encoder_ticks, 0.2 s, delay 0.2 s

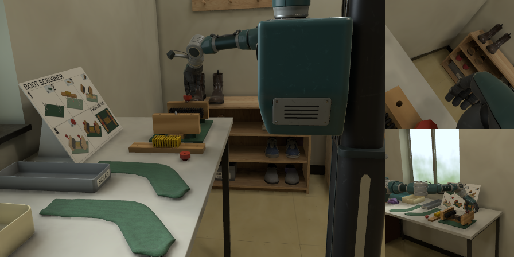R joints 10 93 -17 76 63 -62 60, 438 -701 890, 1 0 -100, 42 -91 0, 49, tips 10 14 124, 21 78 126, 4 78 125, -12 78 121, -27 81 109. Torso joints 602. Base. Camera 72 806 1176, 22 -94 -27, -97 -22 -5
2164,3110,1852,2910,2770,1346,2730,49,10,14,124,21,78,126,4,78,125,-12,78,121,-27,81,109,602,0,0,2048

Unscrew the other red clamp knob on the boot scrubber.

2436,2872,1878,2825,2444,1065,2781,45,15,18,125,21,78,126,4,78,126,-12,78,121,-28,81,110,602,0,0,2048
